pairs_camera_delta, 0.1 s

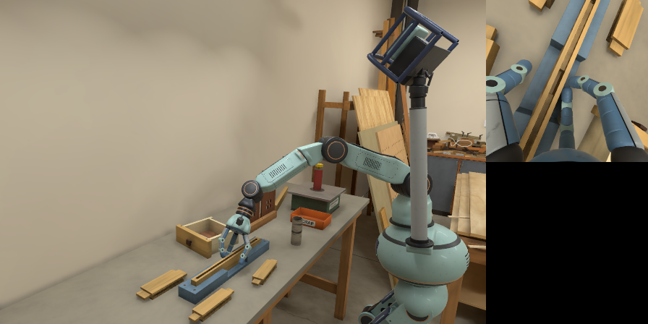R -58 332 1156, -38 86 -33, -82 -15 55, 42, tips 0 -64 146, 10 6 147, -10 6 147. Base. Camera 617, 3 -98 -21

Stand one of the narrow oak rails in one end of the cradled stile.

position x=-1 y=-38 z=+9 grip=+1 thumb thumb_x=+0 thumb_y=+0 thumb_z=+0 index index_x=+0 index_y=+0 index_z=+0 middle middle_x=+0 middle_y=+0 middle_z=+0 | base forward=+0 left=+0 turn_left=+0.0
